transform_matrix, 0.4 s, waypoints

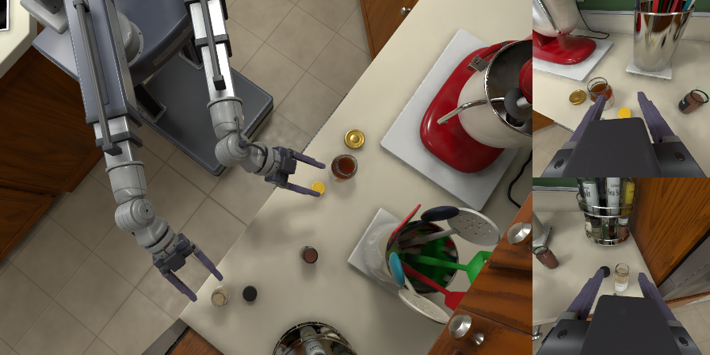R 608 -500 1049, 82 -21 -54, -25 -97 -1, 64. L 670 -137 1047, 76 35 -54, 42 -91 0, 60. Camera 650 -319 1887, -10 13 -99, 80 60 0
right matrix: 0.516 -0.253 0.818 0.608 -0.143 -0.967 -0.209 -0.500 0.845 -0.009 -0.535 1.049; gripper: 0.064
left matrix: 0.493 0.423 0.761 0.670 0.232 -0.906 0.353 -0.137 0.839 0.002 -0.545 1.047; gripper: 0.060

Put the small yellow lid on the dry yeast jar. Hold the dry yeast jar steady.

right matrix: 0.499 -0.253 0.829 0.607 -0.139 -0.967 -0.212 -0.500 0.855 -0.010 -0.518 0.961
left matrix: 0.476 0.423 0.771 0.670 0.224 -0.906 0.358 -0.137 0.850 0.002 -0.526 0.959
